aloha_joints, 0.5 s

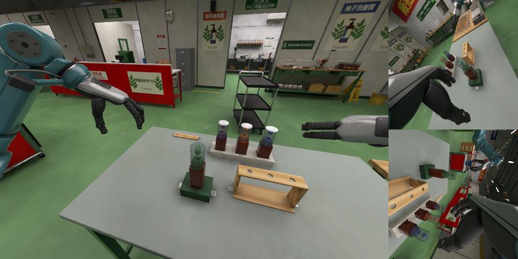R joints 74 63 -31 122 86 -64 -56, 533 -231 1132, 82 0 -57, 0 100 0, 68, tips 15 5 124, 24 88 125, 6 88 126. L joints 80 63 -24 107 104 -101 -10, 441 310 1123, 0 0 -100, -58 82 0, 78, tips 15 0 125, 24 -93 126, 7 -94 126. Torso joints 240. Base. Head 15 32. Camera 183 23 1315, 82 22 -53, 26 -97 0
[1.400, 1.103, -0.427, 1.869, 1.812, -1.764, -0.170, 0.82, 0.015, 0.000, 0.125, 0.024, -0.093, 0.126, 0.007, -0.094, 0.126, 1.285, 1.106, -0.541, 2.128, 1.506, -1.109, -0.974, 0.71, 0.015, 0.005, 0.124, 0.024, 0.088, 0.125, 0.006, 0.088, 0.126, 0.240, 0.000, 0.000, 0.000, 0.263, 0.559]

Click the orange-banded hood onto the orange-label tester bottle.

done
